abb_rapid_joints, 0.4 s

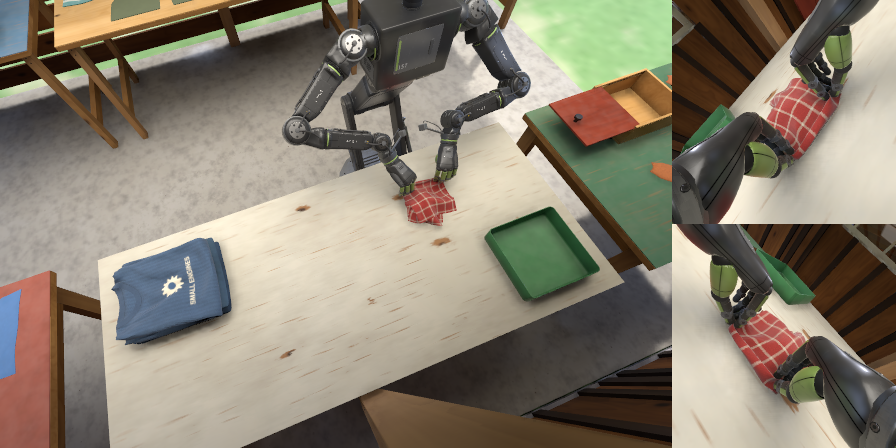R joints 50 56 -90 126 6 -51 70, 401 -132 26, 16 8 -98, 89 42 18, 0, tips 15 39 125, 22 51 126, 4 51 125, -13 49 122, -28 51 110. L joints 43 31 -82 118 7 -67 62, 401 1 23, 15 -8 -99, -87 46 -17, 0, tips 15 -41 125, 22 -52 126, 4 -50 124, -13 -49 122, -28 -51 109. Torso joints 443. Base. Camera 953 -585 1138, -42 12 -90, 36 93 -4
T_ROB_R: MoveAbsJ [50.4,56.2,-90.5,125.5,6.5,-51.0,70.4], vmax, fine, tool0;
T_ROB_R: g_MoveTo 0.0;
T_ROB_R: Set_thumb [15.0,38.5,125.0];
T_ROB_R: Set_index [22.1,51.3,125.9];
T_ROB_R: Set_middle [3.7,50.8,125.0];
T_ROB_R: Set_ring [-12.8,48.8,121.5];
T_ROB_R: Set_little [-28.2,50.7,109.7];
T_ROB_L: MoveAbsJ [43.2,31.2,-82.1,117.8,6.6,-67.0,62.3], vmax, fine, tool0;
T_ROB_L: g_MoveTo 0.0;
T_ROB_L: Set_thumb [14.7,-40.7,124.6];
T_ROB_L: Set_index [21.8,-52.4,126.0];
T_ROB_L: Set_middle [4.2,-49.9,124.5];
T_ROB_L: Set_ring [-12.5,-49.2,121.9];
T_ROB_L: Set_little [-28.2,-50.9,109.2];
Set_torso [442.6];
Set_base [0.0,0.0,0.0];

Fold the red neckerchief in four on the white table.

T_ROB_R: g_MoveTo 37.8;
T_ROB_R: Set_thumb [15.0,20.4,124.2];
T_ROB_R: Set_index [21.3,72.9,125.4];
T_ROB_R: Set_middle [3.8,73.1,125.7];
T_ROB_R: Set_ring [-12.5,73.9,121.4];
T_ROB_R: Set_little [-28.1,72.9,109.6];
T_ROB_L: g_MoveTo 38.6;
T_ROB_L: Set_thumb [15.0,-20.0,124.9];
T_ROB_L: Set_index [21.3,-74.0,125.9];
T_ROB_L: Set_middle [4.2,-72.9,125.5];
T_ROB_L: Set_ring [-12.4,-72.6,121.7];
T_ROB_L: Set_little [-28.2,-73.9,109.2];
